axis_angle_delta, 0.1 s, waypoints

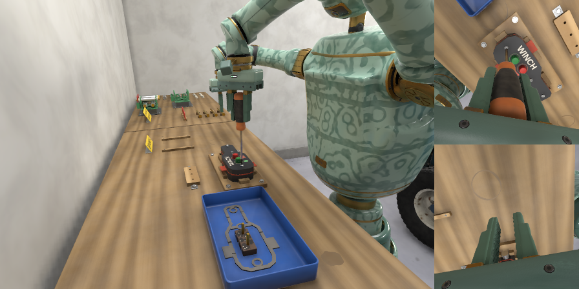R 395 -318 148, -1 0 -100, -100 -1 1, 18. L 434 33 205, -1 0 -100, 65 -76 0, 29. Base. Camera 619 662 375, -17 -92 -35, -98 20 -5

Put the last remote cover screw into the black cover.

right position: 0.0 0.0 0.0; rotation: 0.31 0.05 0.95 0.7
left position: 0.0 -0.1 0.1; rotation: 0.01 -0.01 1.00 6.4; gripper: 0.0
base: 0.0 0.0 0.0
